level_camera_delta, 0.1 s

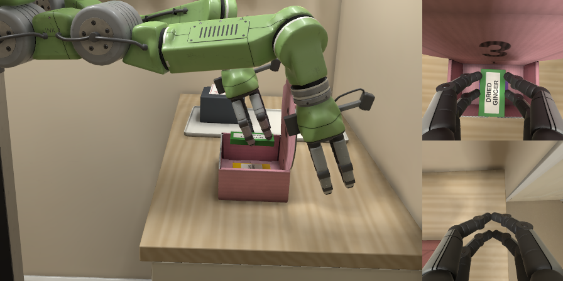R 217 375 861, 34 94 -1, -3 0 -100, 0, tips 18 -8 146, 18 5 146, -18 6 146, -18 -7 146. L 107 373 1111, 37 93 -1, -4 0 -100, 37, tips 18 27 147, 18 -26 147, -18 -30 147, -18 30 147. Base. Camera 481, 1 34 94, 100 -3 0

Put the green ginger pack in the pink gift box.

R500500500500500500500t500503500i500497498m500496498r500504498 L500500496499500500501t500500500i500500500m500521494r500481495 B500500500
